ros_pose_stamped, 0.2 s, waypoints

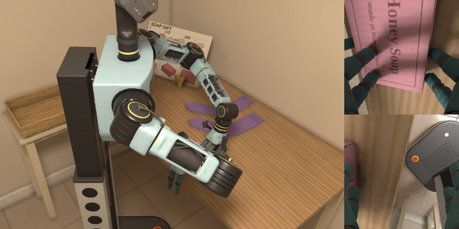R 246 -10 31, 14 16 -98, -66 -72 -21, 112, tips 19 -67 131, 19 67 131, -19 66 131, -19 -65 131. L 357 81 55, -25 -18 -95, 78 54 -31, 64, tips 19 40 131, 19 -40 131, -19 -40 131, -19 40 131. Base. Camera 140 -907 1032, 4 79 -61, 100 -4 3
right_pose: {position: {x: 0.2460, y: -0.0100, z: 0.0313}, orientation: {x: -0.926, y: 0.361, z: -0.037, w: 0.100}}
right_gripper: {position: 0.1117}
right_thumb: {thumb_x: 0.0192, thumb_y: -0.0668, thumb_z: 0.1306}
right_index: {index_x: 0.0186, index_y: 0.0665, index_z: 0.1312}
right_middle: {middle_x: -0.0186, middle_y: 0.0662, middle_z: 0.1310}
right_ring: {ring_x: -0.0186, ring_y: -0.0655, ring_z: 0.1313}
left_pose: {position: {x: 0.3574, y: 0.0814, z: 0.0548}, orientation: {x: -0.459, y: -0.875, z: 0.138, w: 0.071}}
left_gripper: {position: 0.0638}
left_thumb: {thumb_x: 0.0191, thumb_y: 0.0401, thumb_z: 0.1308}
left_index: {index_x: 0.0186, index_y: -0.0399, index_z: 0.1309}
left_middle: {middle_x: -0.0186, middle_y: -0.0404, middle_z: 0.1313}
left_ring: {ring_x: -0.0186, ring_y: 0.0400, ring_z: 0.1307}
base: {forward: 0.0000, left: 0.0000, turn_left: 0.000}

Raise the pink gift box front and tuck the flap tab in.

right_pose: {position: {x: 0.2440, y: -0.0054, z: 0.0299}, orientation: {x: -0.914, y: 0.393, z: -0.039, w: 0.092}}
right_thumb: {thumb_x: 0.0182, thumb_y: -0.0666, thumb_z: 0.1308}
right_index: {index_x: 0.0186, index_y: 0.0665, index_z: 0.1313}
right_middle: {middle_x: -0.0186, middle_y: 0.0665, middle_z: 0.1315}
right_ring: {ring_x: -0.0186, ring_y: -0.0667, ring_z: 0.1307}
left_pose: {position: {x: 0.3572, y: 0.0812, z: 0.0545}, orientation: {x: -0.459, y: -0.875, z: 0.137, w: 0.072}}
left_gripper: {position: 0.0635}
left_thumb: {thumb_x: 0.0192, thumb_y: 0.0400, thumb_z: 0.1308}
left_index: {index_x: 0.0186, index_y: -0.0403, index_z: 0.1312}
left_middle: {middle_x: -0.0186, middle_y: -0.0394, middle_z: 0.1312}
left_ring: {ring_x: -0.0186, ring_y: 0.0388, ring_z: 0.1306}
base: {forward: 0.0000, left: 0.0001, turn_left: 0.000}
